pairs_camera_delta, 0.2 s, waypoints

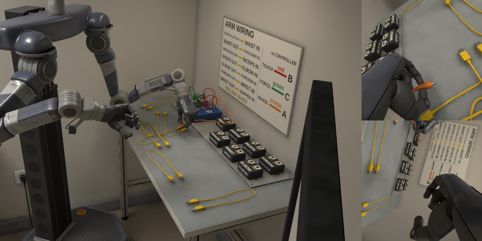R -145 41 1256, 79 62 0, 31 -40 86, 23, tips 16 20 106, 16 74 107, 7 43 74, -10 40 66, -22 39 60. L 13 31 1760, -12 92 38, -54 -38 75, 1, tips 17 -34 107, 19 -55 109, 7 -44 63, -10 -41 57, -22 -42 51. Base. Camera 1637, 3 -90 -43

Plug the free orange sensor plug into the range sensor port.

R: position x=+0 y=+0 z=+0 grip=+1 thumb thumb_x=+0 thumb_y=+0 thumb_z=+0 index index_x=+0 index_y=+0 index_z=+0 middle middle_x=+0 middle_y=+0 middle_z=-1 ring ring_x=+0 ring_y=+0 ring_z=+0 little little_x=+0 little_y=+0 little_z=+0 | L: position x=+4 y=-17 z=-5 rotation rx=+3.5 ry=+2.4 rz=-4.8 grip=-1 thumb thumb_x=+1 thumb_y=-9 thumb_z=-5 index index_x=+2 index_y=+10 index_z=-6 middle middle_x=+0 middle_y=+0 middle_z=+0 ring ring_x=+0 ring_y=-1 ring_z=-1 little little_x=+0 little_y=+0 little_z=+0 | base forward=+0 left=+0 turn_left=+0.0
